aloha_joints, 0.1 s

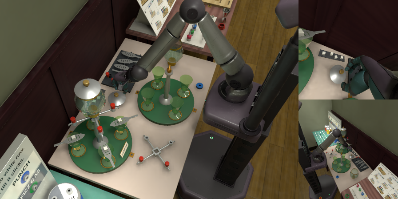R joints 2 47 29 104 82 -36 -68, 578 143 144, 0 0 -100, 98 -22 0, 34, tips 15 22 124, 24 71 125, 7 71 126, -10 40 66, -22 39 60. Torso joints 711. Base. Camera 53 916 1335, 25 -53 -81, -89 -45 2
[0.027, 0.816, 0.502, 1.811, 1.433, -0.622, -1.179, 0.36, 0.015, 0.022, 0.124, 0.024, 0.071, 0.125, 0.007, 0.071, 0.126, -0.010, 0.040, 0.066, -0.022, 0.039, 0.060, 0.711, 0.000, 0.000, 0.000]

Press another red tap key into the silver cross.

[0.089, 0.918, 0.453, 1.658, 1.462, -0.569, -1.288, 0.36, 0.015, 0.022, 0.124, 0.024, 0.072, 0.125, 0.007, 0.072, 0.126, -0.010, 0.040, 0.066, -0.021, 0.039, 0.060, 0.711, 0.000, 0.000, 0.000]
